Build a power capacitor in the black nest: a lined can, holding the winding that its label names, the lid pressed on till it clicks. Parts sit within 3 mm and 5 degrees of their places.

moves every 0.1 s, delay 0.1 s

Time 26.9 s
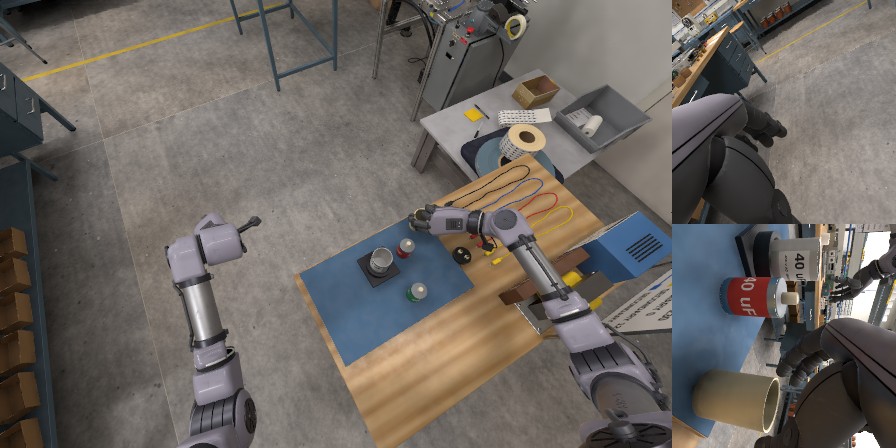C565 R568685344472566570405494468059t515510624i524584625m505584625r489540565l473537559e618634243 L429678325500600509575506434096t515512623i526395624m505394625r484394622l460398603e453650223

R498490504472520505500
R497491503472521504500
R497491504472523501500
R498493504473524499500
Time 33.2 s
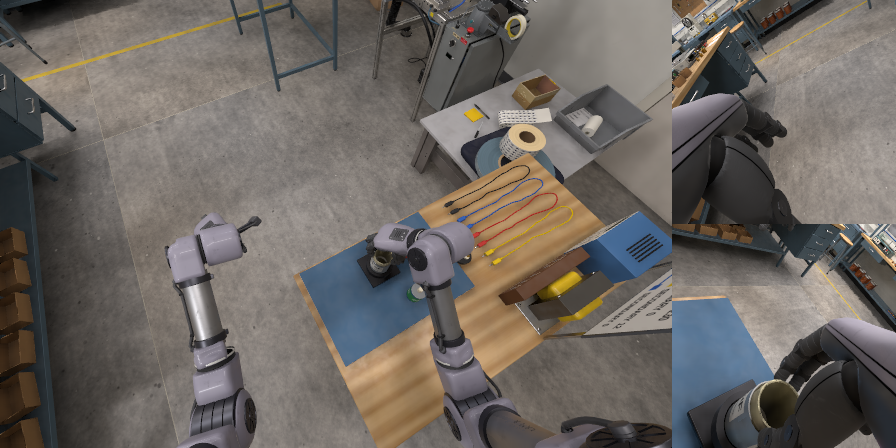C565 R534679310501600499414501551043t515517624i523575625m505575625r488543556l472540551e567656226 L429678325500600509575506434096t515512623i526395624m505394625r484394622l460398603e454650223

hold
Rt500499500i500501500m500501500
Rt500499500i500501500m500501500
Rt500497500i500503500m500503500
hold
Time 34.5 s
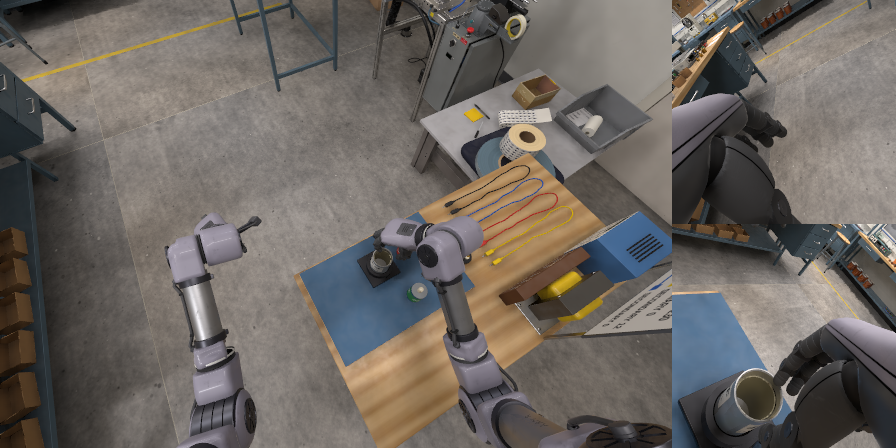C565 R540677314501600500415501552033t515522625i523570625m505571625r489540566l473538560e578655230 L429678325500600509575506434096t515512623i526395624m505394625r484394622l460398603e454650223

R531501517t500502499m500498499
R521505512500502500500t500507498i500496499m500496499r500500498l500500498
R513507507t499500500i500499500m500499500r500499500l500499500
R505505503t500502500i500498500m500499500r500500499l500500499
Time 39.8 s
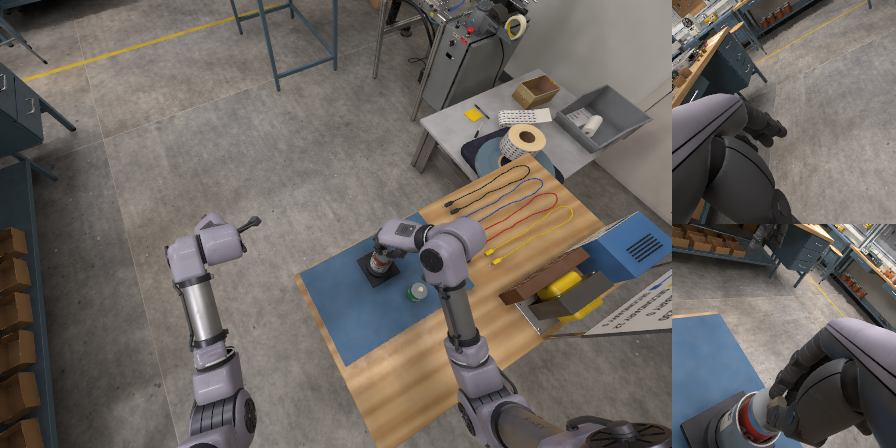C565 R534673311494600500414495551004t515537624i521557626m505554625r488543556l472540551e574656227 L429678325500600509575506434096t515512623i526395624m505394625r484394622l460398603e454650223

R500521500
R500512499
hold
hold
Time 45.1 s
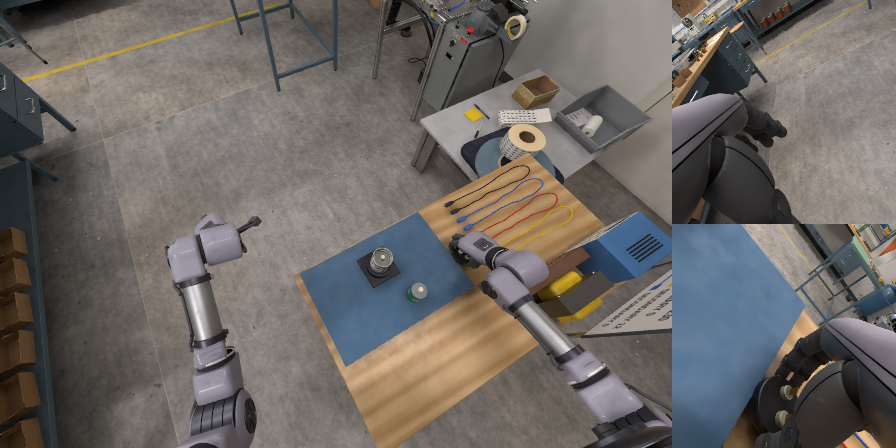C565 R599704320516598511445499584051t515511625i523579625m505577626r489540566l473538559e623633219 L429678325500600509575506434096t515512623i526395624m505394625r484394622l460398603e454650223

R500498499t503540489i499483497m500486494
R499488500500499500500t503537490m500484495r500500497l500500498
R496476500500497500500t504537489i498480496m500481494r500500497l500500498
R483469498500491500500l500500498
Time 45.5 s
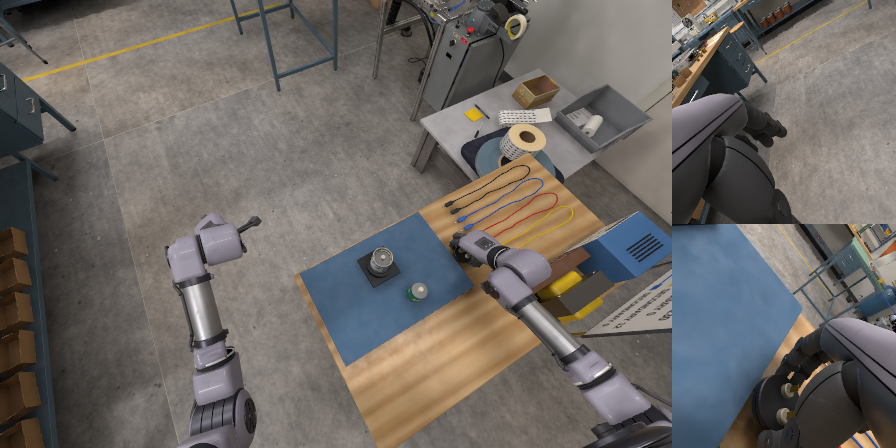C565 R598700320515598511444499583048t514516624i523579625m505578625r489540562l473538556e625632219 L429678325500600509575506434096t515512623i526395624m505394625r484394622l460398603e454650223

R469468495501484500500r500500497l500500498
R458471493501482500500
R453473492501482500500r500501497l500501498
R449475493501481500500
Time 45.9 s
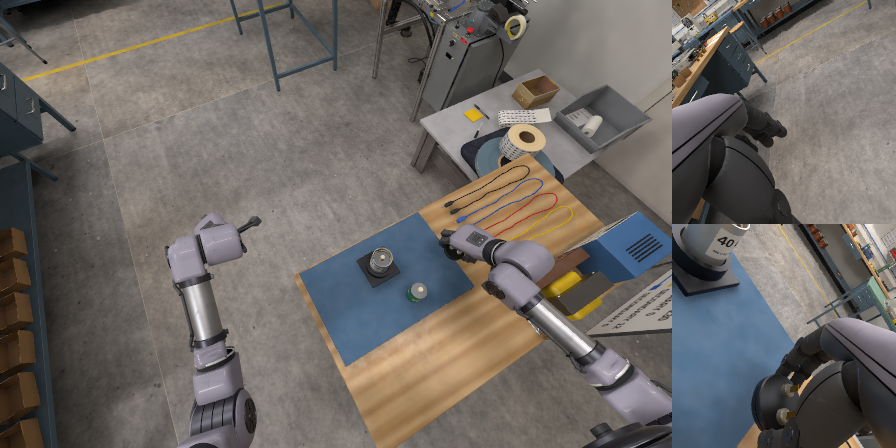C565 R584687317513598516427499569047t514516624i523578625m505578625r489540559l473538554e629627221 L429678325500600509575506434096t515512623i526395624m505394625r484394622l460398603e453650223

R449477493501481500500
R448479493502482500500t505537489r500501499l500501498
R448480492502482500500
R446481492502482499500
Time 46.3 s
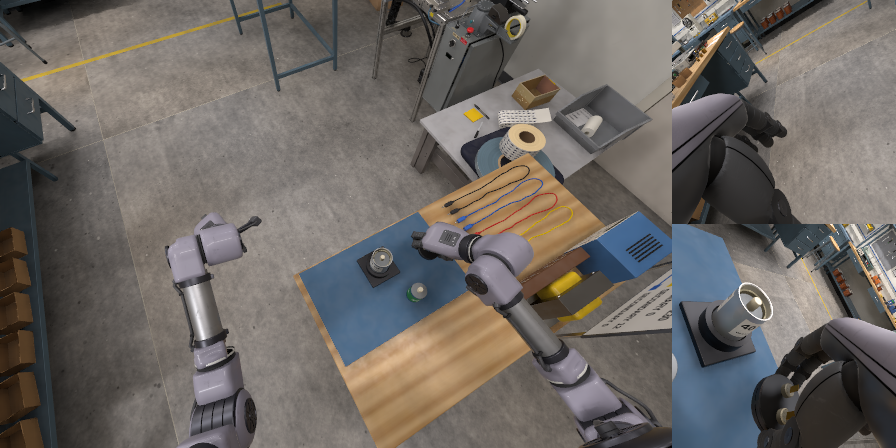C565 R562678314509597522411498546047t514516624i523579625m505578625r488542557l472539551e616639221 L429678325500600509575506434096t515512623i526395624m505394625r484394622l460398603e454650223

R448484493502482498500
R450489493502482498500
R457496494501484498500
R471504496501488499500m500481495r500501499l500501500
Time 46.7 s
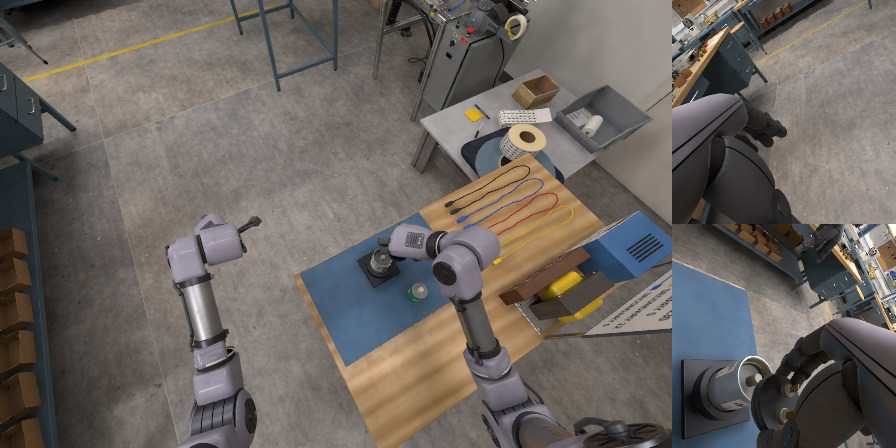C565 R540672311505596528402499521047t515516624i523579625m505578625r488542557l472540551e584654223 L429678325500600509575506434096t515512623i526395624m505394625r484394622l460398603e454650223

R484510498501492499500
R493508498500495499500
hold
hold
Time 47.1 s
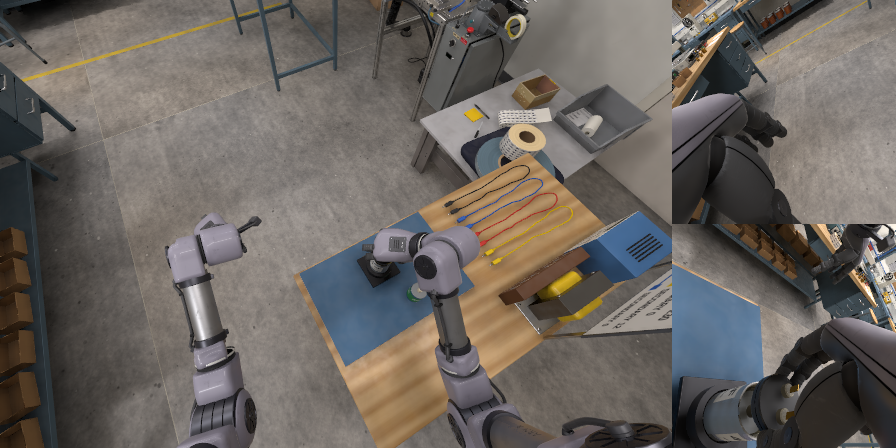C565 R534675310503596529400500510047t515516624i523579625m505578625r488543556l472540551e568656223 L429678325500600509575506434096t515512623i526395624m505394625r484394622l460398603e454650223

hold
R501503501499500500500
R501506502498500501500
R501508501498500501500
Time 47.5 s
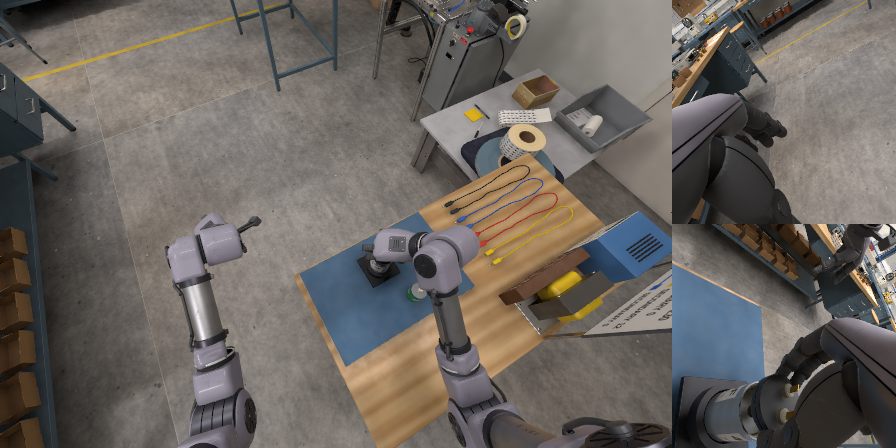C565 R534676310503596528400500510047t515516624i523579625m505578625r488543556l472540551e569656224 L429678325500600509575506434096t515512623i526395624m505394625r484394622l460398603e454650223

R501508500
R500509500
R500509500
R500509500
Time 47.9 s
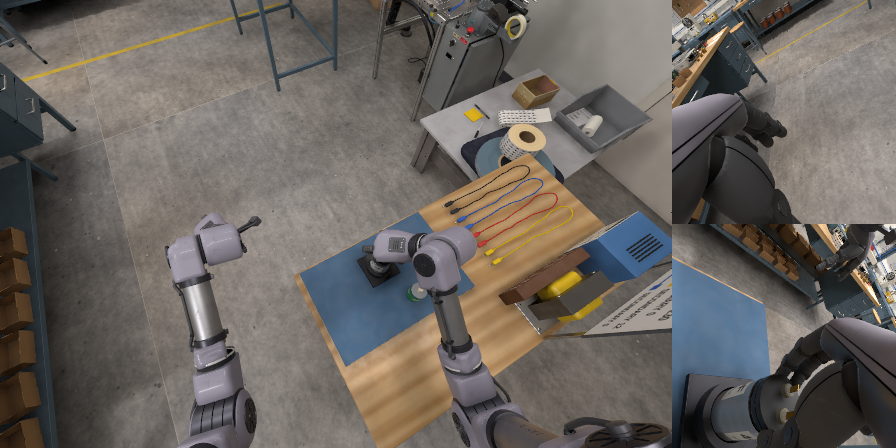C565 R534679310502596526400500510047t515516624i523579625m505578625r488543556l472540551e570656224 L429678325500600509575506434096t515512623i526395624m505394625r484394622l460398603e454650223

R500507500
R500508500
hold
R501503499
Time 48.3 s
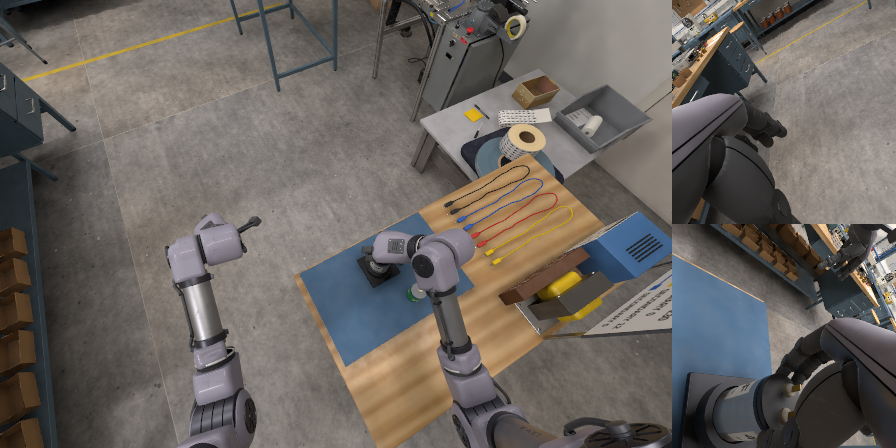C565 R534681311502596527400499510047t515515624i523578625m505578625r488543556l472540551e570656223 L429678325500600509575506434096t515512623i526395624m505394625r484394622l460398603e453650223

R501500499
R501497500
R500495500
R500495500
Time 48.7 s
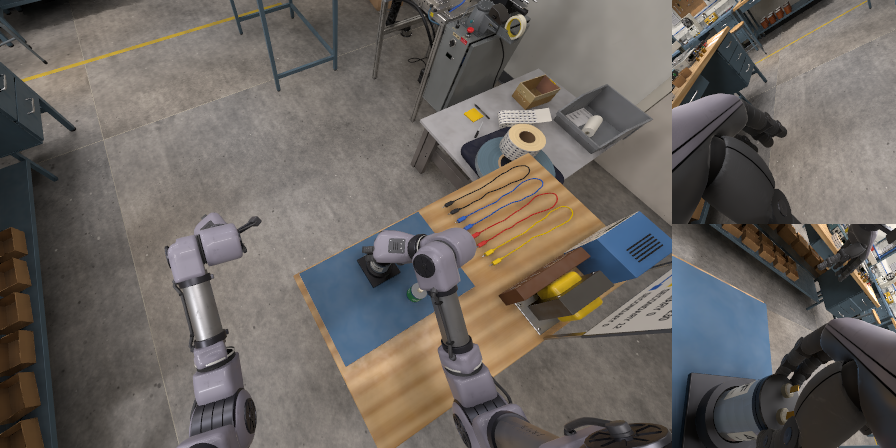C565 R534680310502596526400499510047t515515624i523578625m505578625r488543556l472540551e571656223 L429678325500600509575506434096t515512623i526395624m505394625r484394622l460398603e454650223

hold
hold
hold
R500501500
R500503500t503529493i499485497m500486496
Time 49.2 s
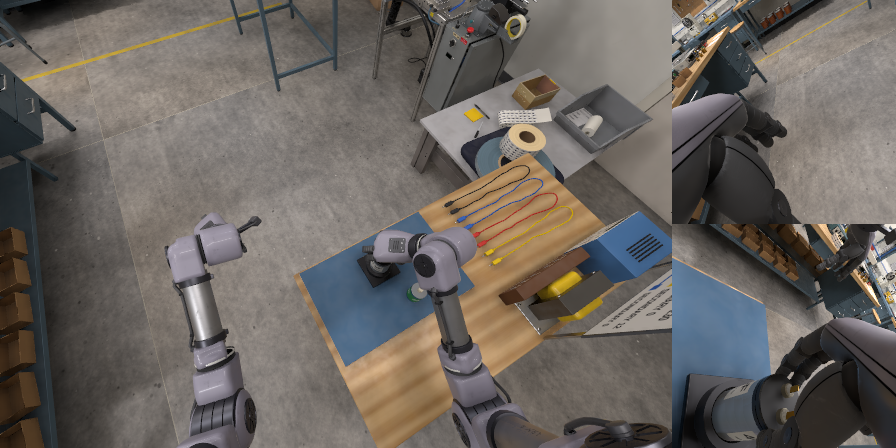C565 R534679310502596526400500510047t515515624i523578625m505578625r488543556l472540551e571656223 L429678325500600509575506434096t515512623i526395624m505394625r484394622l460398603e454650223

R500503500t501510499i500495500m500495499
Rt500499500i500501500m500501500
hold
Ri500501500m500501500
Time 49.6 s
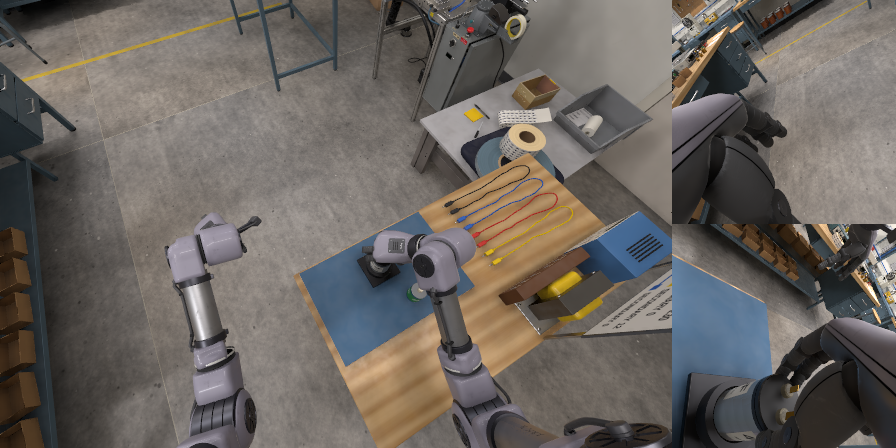C565 R534680310502596527400500510050t515514624i523579625m505579625r488543556l472540551e570656223 L429678325500600509575506434096t515512623i526395624m505394625r484394622l460398603e454650223

Rt500500499m500501500
Rt500498500i500503500m500503500
Rt500493500i501507500m500507500r500499503l500499502
Rt500493500i501508500r500499505l501498505
Rt500496500i500504500m500503500r500499505l501497506
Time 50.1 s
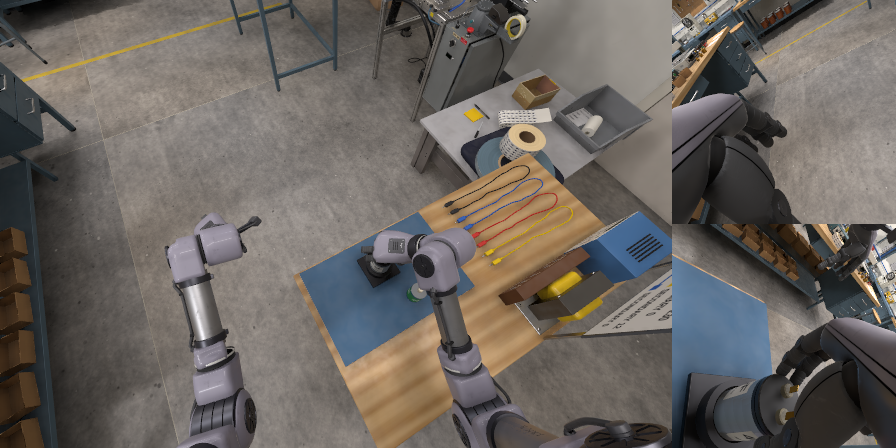C565 R534680310502596526400500510061t515508624i524585625m505585625r488542557l472540552e570656223 L429678325500600509575506434096t515512623i526395624m505394625r484394622l460398603e454650223

R500499500t499500500i500500501r500499505l500498505
R500491500t500501500i500498500r500499505l500500504
R500482500t500499500i500501500m500502500r500499504l500500502
R501474500t500495500i500504500m500505500
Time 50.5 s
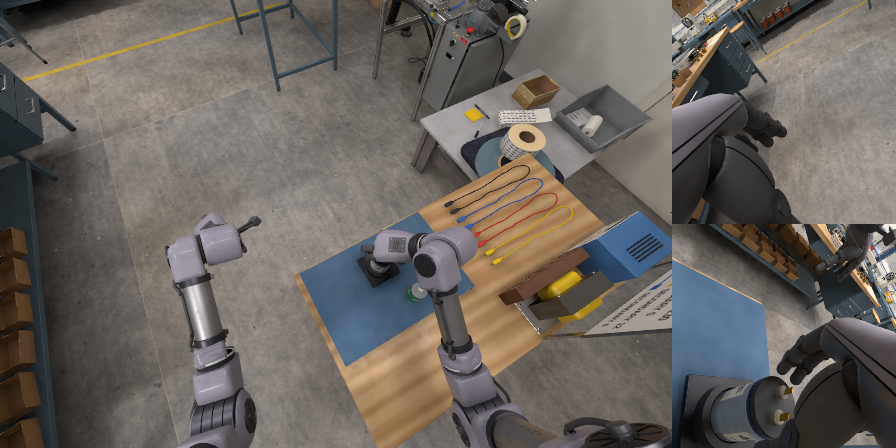C565 R534677310502596527400500510064t515507624i524587625m505586625r489541564l473538559e570656223 L429678325500600509575506434096t515512623i526395624m505394625r484394622l460398603e454650223

R500468500t500492500i501508500m500509500
R500466500t500490500i501510500m500510500
R500469500500500500500t500492500m500508500r500500501
R500477500
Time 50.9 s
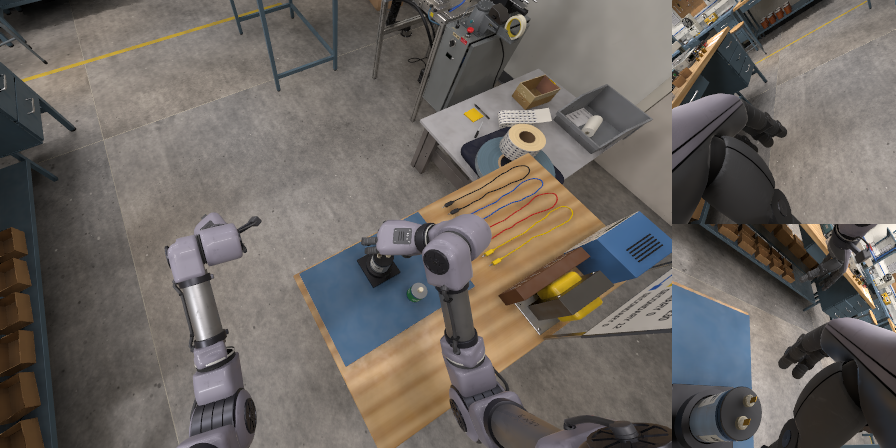C565 R534663310502596527400500510084t515497624i525597626m505597626r489540565l473537559e570656229 L429678325500600509575506434096t515512623i526395624m505394625r484394622l460398603e454650223

R500484500i500501500
R500492501
hold
R500500500
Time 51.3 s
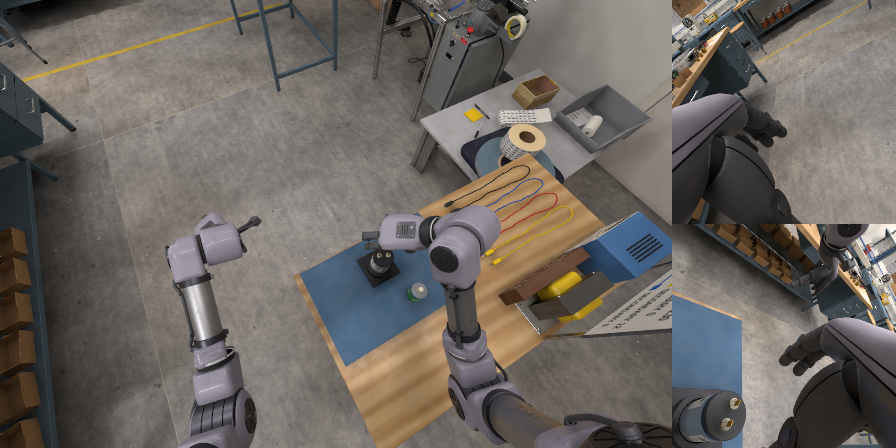C565 R534657310502596527401500510090t515494624i525599625m505599625r489540566l473537559e570655233 L429678325500600509575506434096t515512623i526395624m505394625r484394622l460398603e454650223

hold
hold
hold
hold
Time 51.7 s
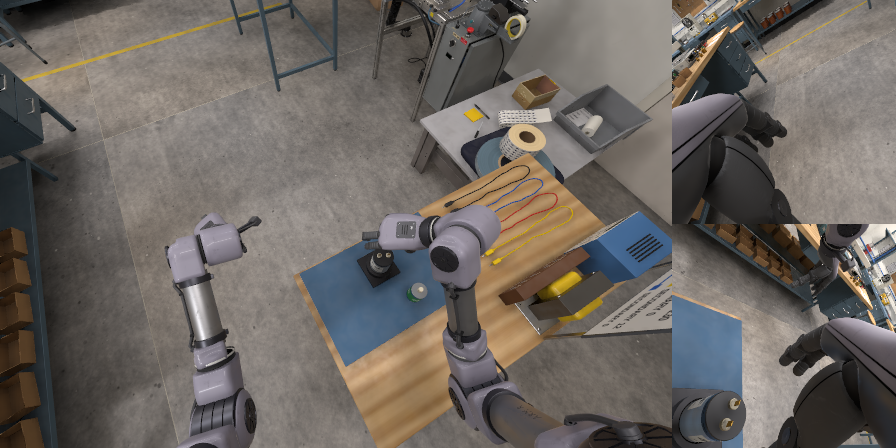C565 R534657310502596527401500510090t515494624i525599625m505599625r489540566l473537559e570655234 L429678325500600509575506434096t515512623i526395624m505394625r484394622l460398603e454650223

hold
hold
hold
